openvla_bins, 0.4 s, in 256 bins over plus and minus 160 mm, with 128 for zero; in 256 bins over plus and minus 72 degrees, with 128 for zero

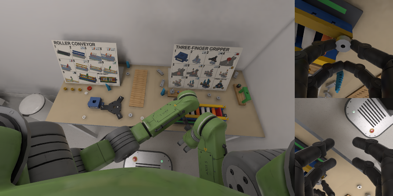R 194 210 617, 0 47 88, -77 56 -30, 26, tips 18 -21 146, 18 21 147, -18 21 146, -18 -21 146. L 157 77 774, -5 25 97, -94 32 -13, 17, tips 19 15 146, 18 -18 147, -18 -5 142, -18 6 143. Base. Camera 805, 0 -47 -88

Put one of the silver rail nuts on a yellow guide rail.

128 128 128 128 128 128 56 128 127 128 128 129 128 128 129 128 128 126 128 128 128 129 128 128 128 5 128 128 129 128 128 128 128 126 129 128 129 128 128 128 128
